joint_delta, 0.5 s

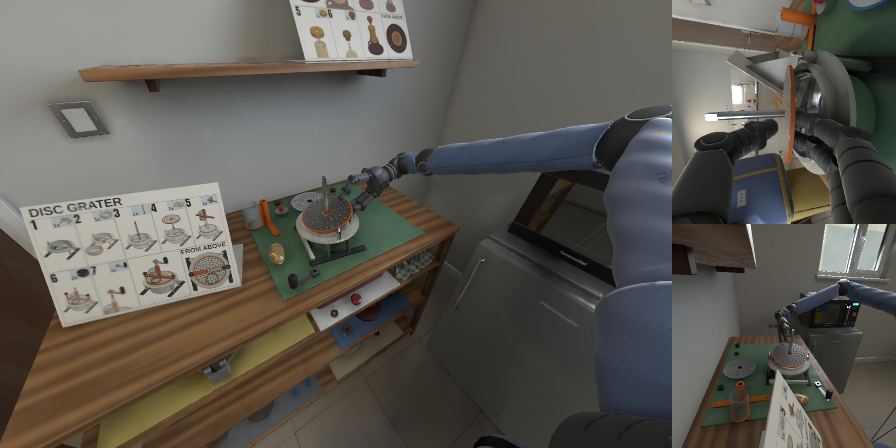R joints 108 51 -127 91 4 71 -105, 772 -179 148, -33 90 -28, 10 -26 -96, 15, tips 0 -19 176, 15 18 177, -15 19 177. Torso joints 554. Base. Camera 142 -24 544, 78 -15 -61, -20 -98 0

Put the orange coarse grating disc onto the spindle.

R626446438534224410306510t500495501i500505501m500505501 T501 B500500500
